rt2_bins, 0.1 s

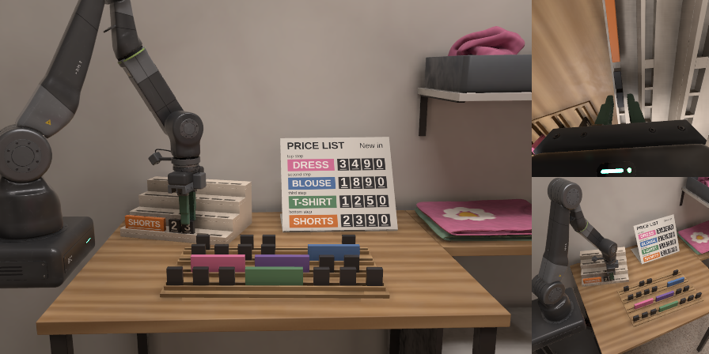R 409 98 861, 0 0 -100, 32 95 0, 24. Base. Camera 572 -1167 1225, 2 98 -20, 100 -3 -1

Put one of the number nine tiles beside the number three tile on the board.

0 132 123 134 128 128 117 200 128 128 128
